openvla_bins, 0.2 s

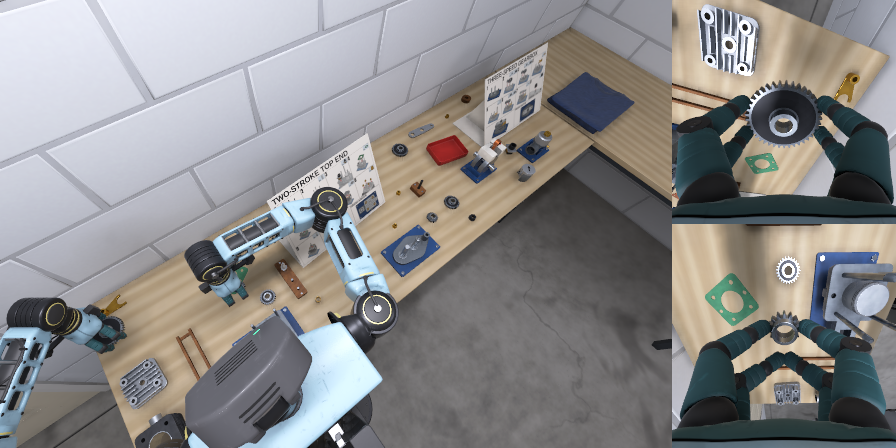R -283 181 868, -2 46 89, 61 71 -36, 26, tips 19 -20 131, 19 22 131, -19 6 126, -19 -6 126. L -606 283 829, -4 46 89, -82 -52 24, 65, tips 19 40 131, 19 -41 131, -19 -42 131, -19 42 131. Base. Camera 1068, 4 -46 -88

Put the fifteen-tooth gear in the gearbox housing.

129 128 128 128 128 128 26 128 128 128 128 128 128 128 128 128 128 128 128 129 127 128 128 129 128 115 128 128 128 128 128 129 128 129 128 128 128 129 124 109 128
